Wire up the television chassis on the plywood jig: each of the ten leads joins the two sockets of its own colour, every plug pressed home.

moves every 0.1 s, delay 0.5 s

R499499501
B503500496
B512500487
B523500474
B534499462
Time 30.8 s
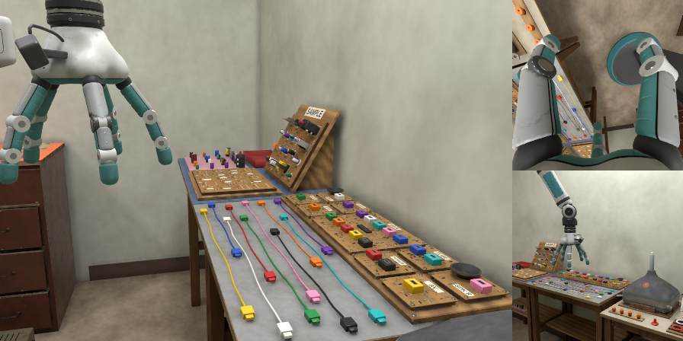C513 R447525371500600500445500583158t500410647i585472647m553573647r447573647l415472647e401379408

B542498453
B547498448
B548498445
B548498445
B544498449
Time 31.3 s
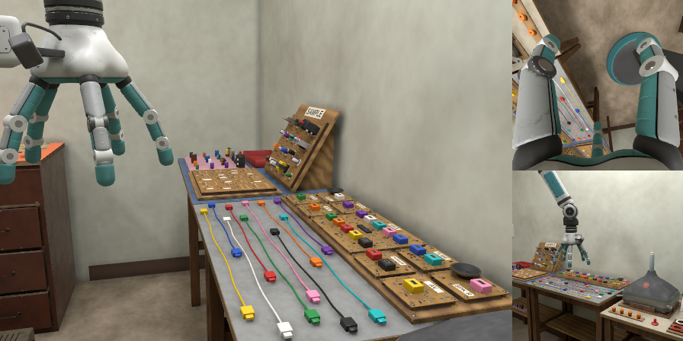C513 R450524369500600500451500587158t500410647i585472647m553573647r447573647l415472647e407379409

B538498456
B530498465
B520499477
B508500490
hold
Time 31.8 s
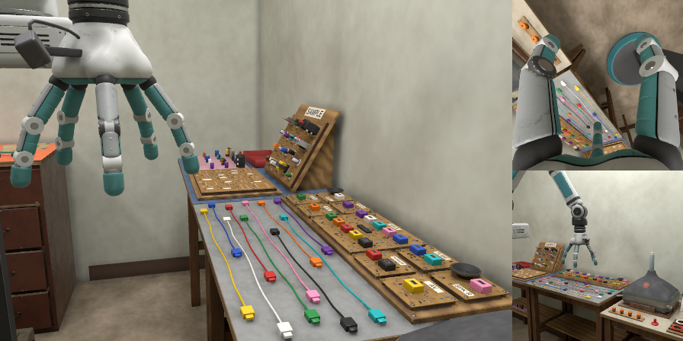C513 R458525362500600500470500595158t500410647i585472647m553573647r447573647l415472647e424379410

hold
hold
R502500501
hold
hold
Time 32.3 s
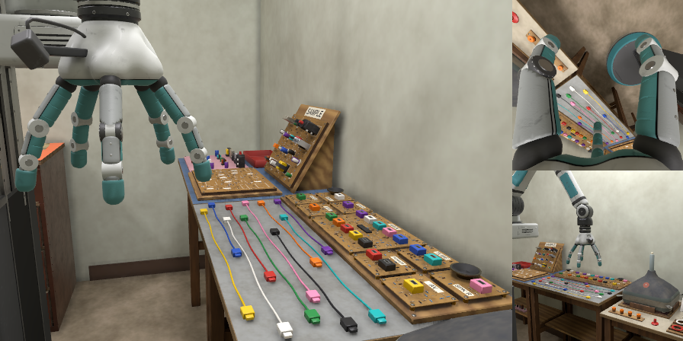C513 R460524358500600500477500597158t500410647i585472647m553573647r447573647l415472647e429379409

hold
hold
R502499502t500503500i497501500m498498500r502498500l503501500
R506498504t500506500i494502500m496495500r504495500l506502500
R510497507t500509500i491503500m495492500r505492500l509503500
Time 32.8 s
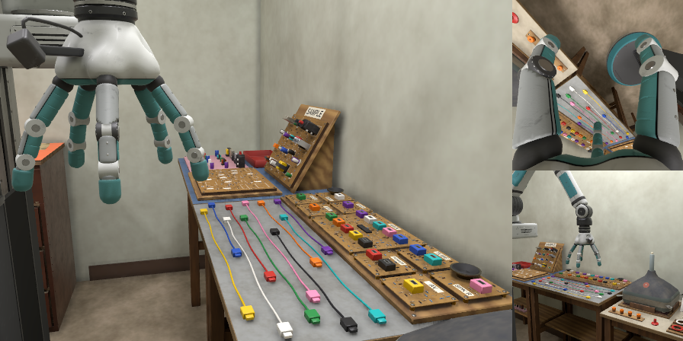C513 R460525358500600500477500597158t500410647i585472647m553573647r447573647l415472647e429379409

R513497509t500511500i490503500m494491500r506491500l510503500
R515497511499502500500t500509500i490503500m494491500r506491500l510503500
R516496511499505500500t500507500i490503500m494491500r506491500l510503500
R516496510499506501500t500505500i490504500m494491500r506491500l510503500
R515496509499506501500t500505500i490504500m493491500r507491500l510504500
R515497510498507500500t500506500i490504500m493491500r507491500l510504500
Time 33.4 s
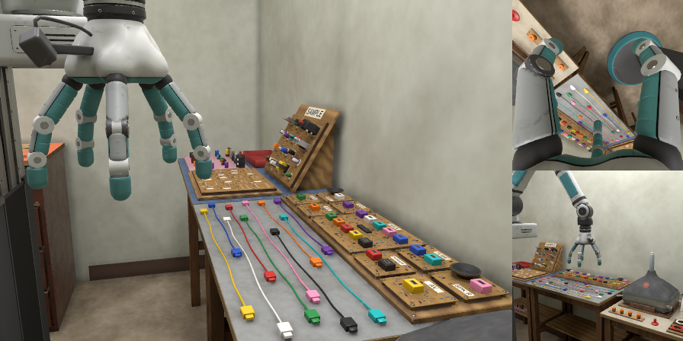C513 R464524360500600500477500597148t500418647i578475647m548566647r452566647l422475647e431378410

R516497510498507500500t500507500i489503500m493491500r507491500l510504500
R515496511498508501500t500508500i489503500m493491500r507491500l511503500
R515496511499508501500t500509500i489503500m493491500r507491500l511503500
R516496510499508501500t500509500i489504500m493491500r507491500l511503500
R516497509498508501500t500509500i489504500m493490500r507490500l511504500
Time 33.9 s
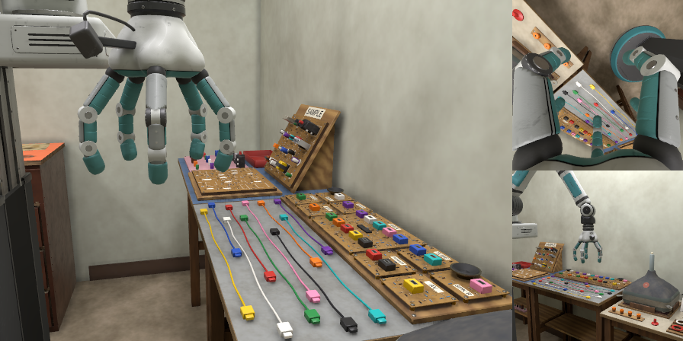C513 R474522366499600497488503599116t500430647i561480647m538551647r462551647l439480647e435378414

R515497510498508501500t500509500i489504500m493490500r507490500l511504500
R515497511498508501500t500510500i488504500m493490500r507490500l512504500
R515496510498508501500t500510500i488504500m493490500r507490500l512504500
R515496509499509501500t500511500i488504500m493490500r507490500l512504500
R515496510499509502500t500511499i494502499m496495499r504495499l506502499
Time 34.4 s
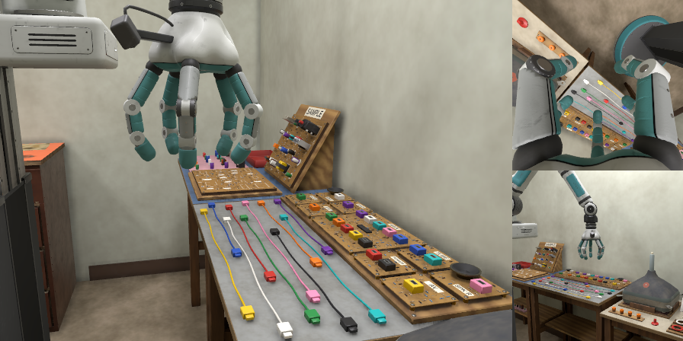C513 R483521371496600494503506600085t500443647i546485647m528538647r472538647l454485647e440378418

R516496510498509502500t500511499i495501499m497496499r503496499l505502499
R516497510498509501500t500511500
R515497510499508501500t500503499i494502498m496495498r504495498l506502498
R515496509499508502500t500514494i477507489m486481489r514481489l523507489
R515496509499509502500t500502500i500500501m500500501r500500501l500500501
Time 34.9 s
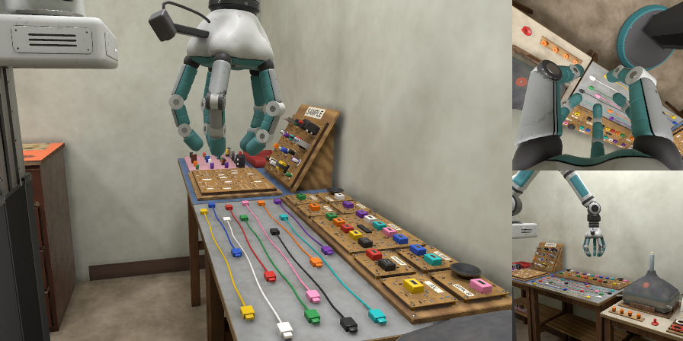C513 R490519375492599493518508598055t500457647i531490647m519526647r481526647l469490647e444379421

R515497510499509502500t500501502
R515497510499508501500t500498503
R515496510499508501500m504505502r496505502
R514496510499508502500l498499500
R515496509499508502500i501500500
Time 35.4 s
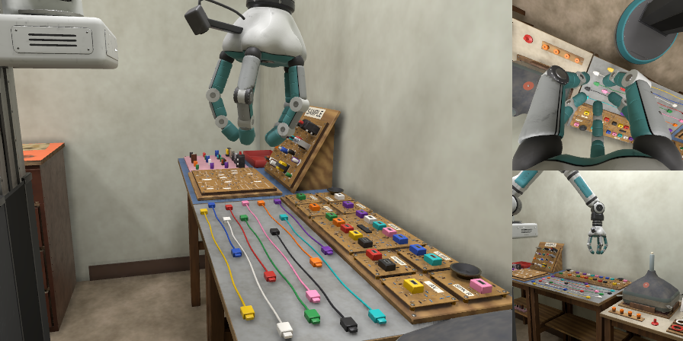C513 R501517381487599492535513593023t500474643i515495641m509513641r491513641l484495641e450381424

R515496509499508501500
R515496510499508501500
R515497510500507502500
R515496509500507502500
R515496509500507501500
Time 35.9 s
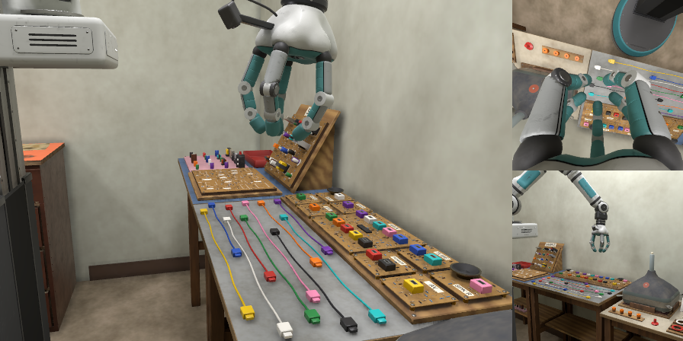C513 R509516386482598492548516586041t500472646i527491647m517523647r483523647l473491647e455385426

R515496509499506501500
R515497510499505501500
R515497510
R514496509
R509497507
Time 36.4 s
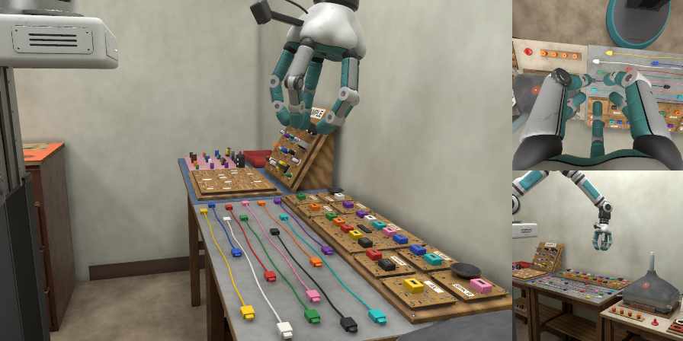C513 R518514391478597494560518578041t500472646i527491647m517523647r483523647l473491646e460389428

R506498504
hold
hold
hold
hold
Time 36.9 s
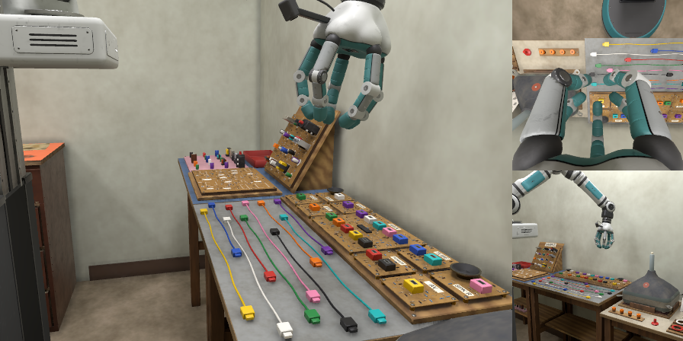C513 R526513396476597494563520575041t500472646i527491647m517523647r483523647l473491646e464392430

R499498500
R498498501
R498498501
hold
hold
hold
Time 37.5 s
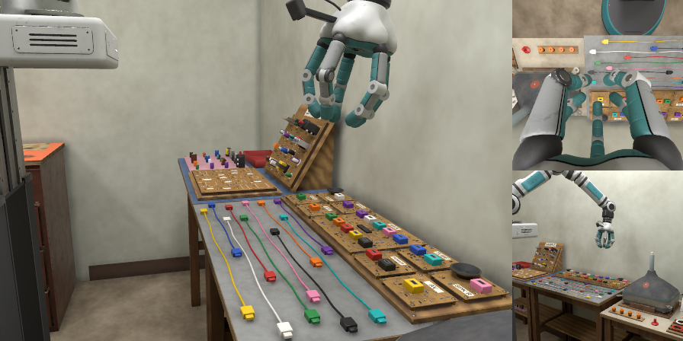C513 R527513396477597494563520575041t500472646i527491647m517523647r483523647l473491646e465392430

R499501500
R499506500e501508499
R498511500e500513500
R498515500e500517500
R499518500e501520500
R499522500e502523499
R499524501e502524499
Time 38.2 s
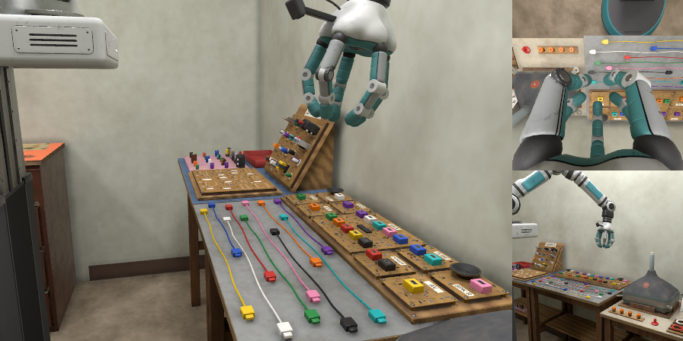C513 R527513396477597494563520575041t500472646i527491647m517523647r483523647l473491646e465393430

R499523501e502523499
R499520500e501521500
R499519500e501521500
R498520500e501521500
R498518501e500520500
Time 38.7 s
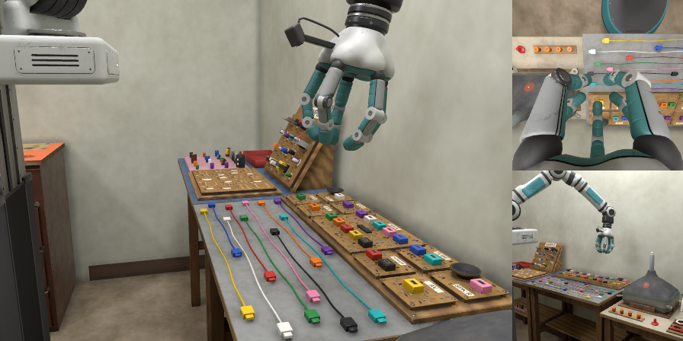C513 R527524396477597494563520575041t500472646i527491647m517523647r483523647l473491646e465404430

R499518500e500521500
R499520500e501522500
R499520500e501522500
R499520501e501521500
R499518501e501520500
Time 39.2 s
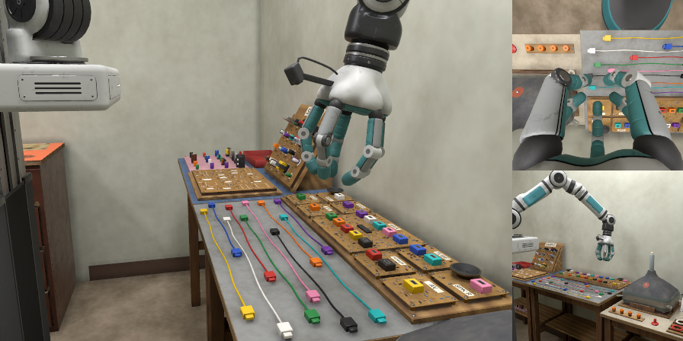C513 R527536396477597494563520575041t500472646i527491647m517523647r483523647l473491646e465416430

R499517500e500520500
R499520500e501522499
R499520500e501521500
R499518500e501520500
R499518500e500520500
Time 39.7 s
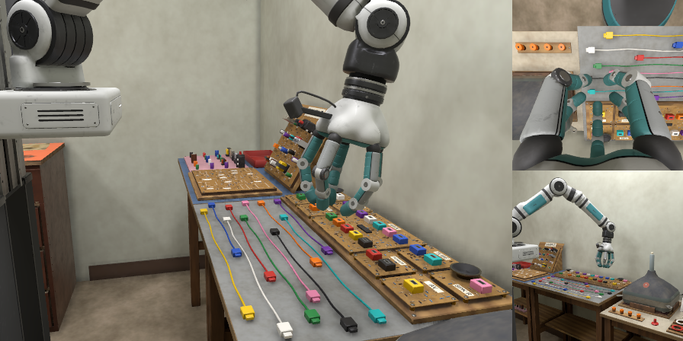C513 R527548396477597494563520575041t500472646i527491647m517523647r483523647l473491646e465427430

R499519500e500521500
R499519501e500521500
R499519501e500521500
R499520500e501522500
R499519500e500521500
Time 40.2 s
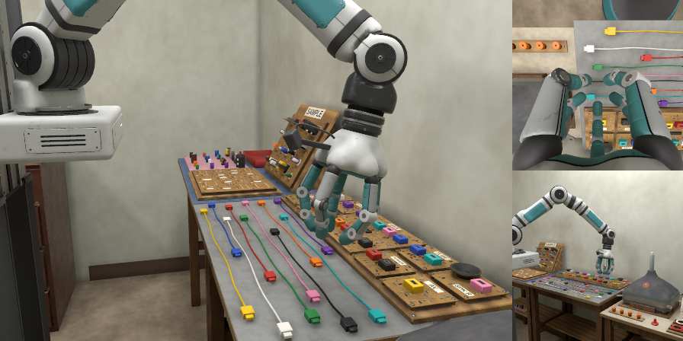C513 R527558396477597494563520575041t500472646i527491647m517523647r483523647l473491646e465438430

R499516500e499520500
R499512500e499516500
R499507500e499511500
hold
hold
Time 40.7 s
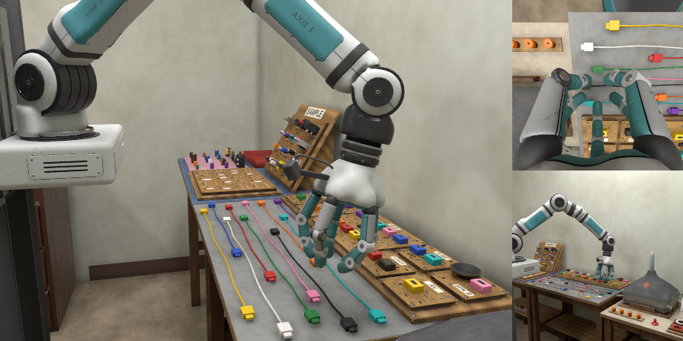C513 R527571396477597494563520575041t500472646i527491647m517523647r483523647l473491646e465450430

hold
hold
hold
Rr494508500
Rr491512501
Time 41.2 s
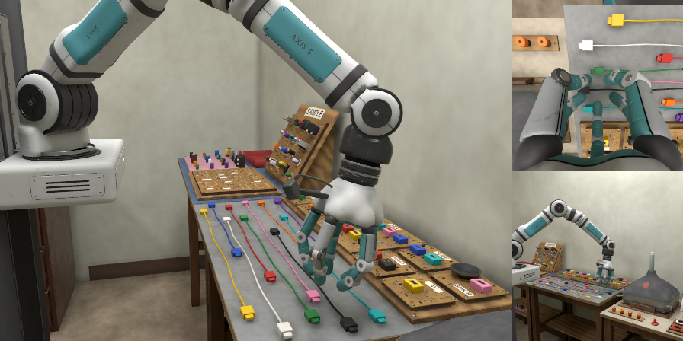C513 R527574396477597494563520575041t500472646i527491647m517523647r483523647l473491646e464454430

Rr487518504
Rr487519503
Rr487519501
Rr486519499
Rr487518498
Rr490513498
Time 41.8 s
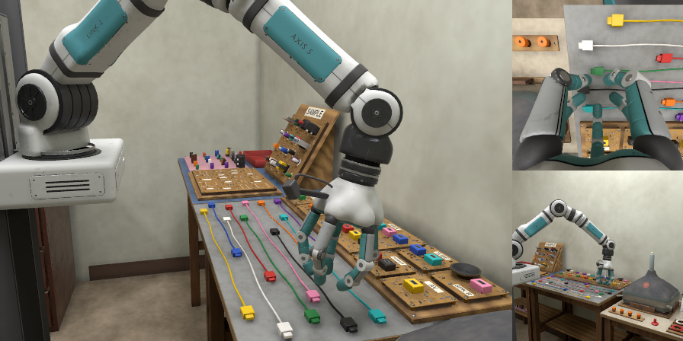C513 R527575396477597494563520575050t500472646i527491647m517523647r476533648l473491646e464454430

Rr492510498
Rr494508499
hold
Rr496506499
R499501501r496505499
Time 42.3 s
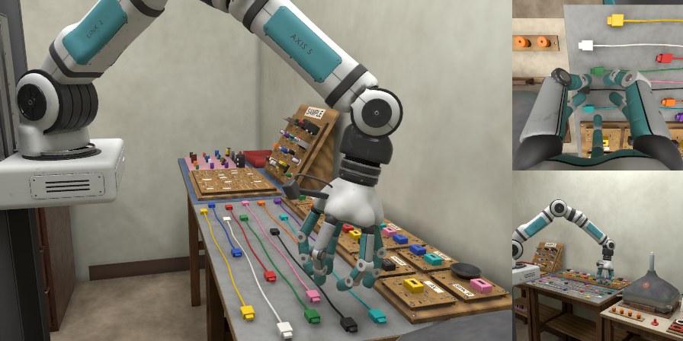C513 R527575396477597494563520575073t500472646i527491647m517523647r455562649l473491646e464454430

R499509501r497504499
R499518501501500500500
R500519501
R499515500
R499512500
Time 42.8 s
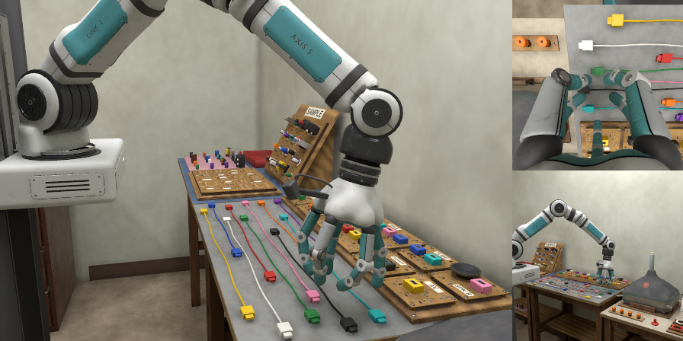C513 R527575396477597494563520575080t500472646i527491647m517523647r449571647l473491646e464454430

R499510500
R499506501
R498503500
R493501499
R487501497
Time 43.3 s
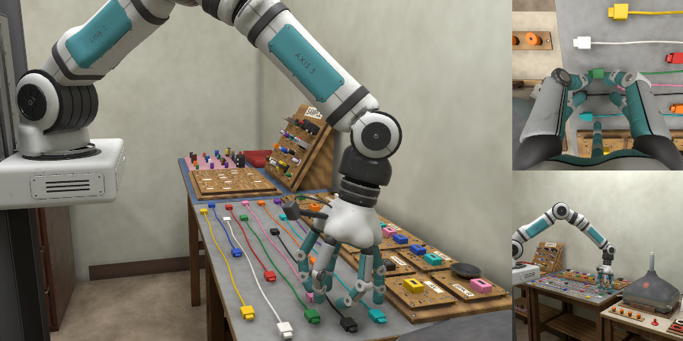C513 R527585397476597495563519575082t500472646i527491647m517523647r447573647l473491646e468459428

R483500496r502498501
R484499497r504496502
R491496499r506494503
R498494500r506493503
R500495500r502497501
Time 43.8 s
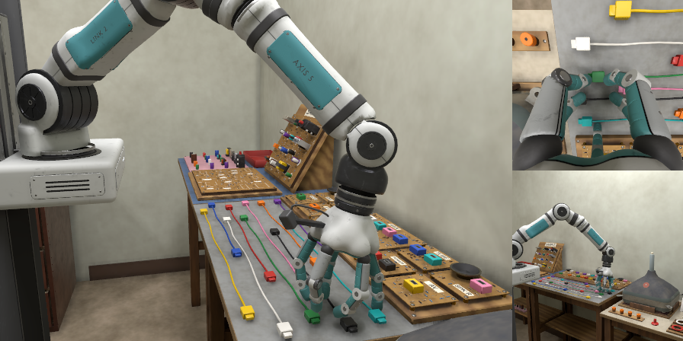C513 R525586396477597495563518575084t500472646i527491647m517523647r445575645l473491646e467458428

Rr498502499
Rr496504498
hold
R499497501t500498500i502499500m501502500r500500499l498500500
R499488503r503496500
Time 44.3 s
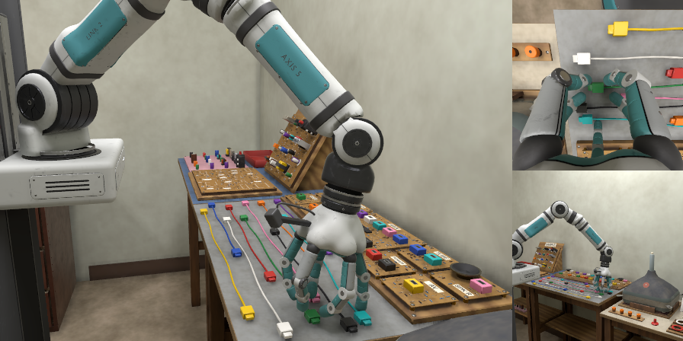C513 R521585395477597495563519575078t500472646i527491647m517523647r451569648l473491646e465456428

R499479509500502500500m501501500r505493500
R498477530500511499500r506492500
R498481553500521498500r506491500
R497489564500530497500r506491500
R497496565499537496500r506491500
